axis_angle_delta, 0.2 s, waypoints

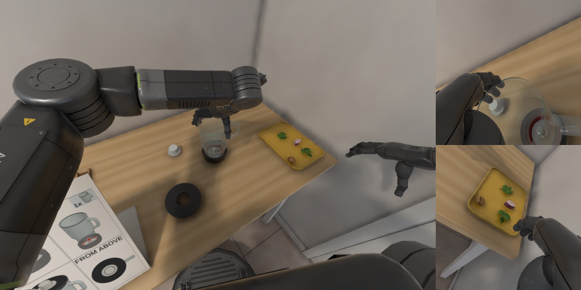R 246 -505 122, 0 0 -100, 96 27 0, 96, tips 15 -25 116, 21 119 116, 4 120 118, -12 119 114, -28 116 93. L 472 -76 163, 3 -1 -100, -79 -62 -2, 96, tips 16 8 123, 21 -115 118, 4 -111 125, -12 -106 122, -28 -103 103. Base. Head -10 49. Camera 71 -18 543, 64 -11 -76, -17 -99 0

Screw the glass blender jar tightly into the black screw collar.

right position: 0.0 0.0 0.0; thumb: 0.0 0.0 -0.1; index: 0.0 -0.1 0.0; middle: 0.0 0.0 0.0; ring: 0.0 0.1 -0.1; little: 0.0 0.1 -0.1
left position: -0.1 -0.1 -0.5; rotation: 0.01 0.04 1.00 14.0; gripper: 9.2; thumb: -0.4 -3.0 0.1; index: -0.3 3.0 0.8; middle: 0.1 2.4 0.2; ring: 0.2 0.7 0.2; little: 0.0 -0.1 0.0
base: 0.0 0.0 0.0
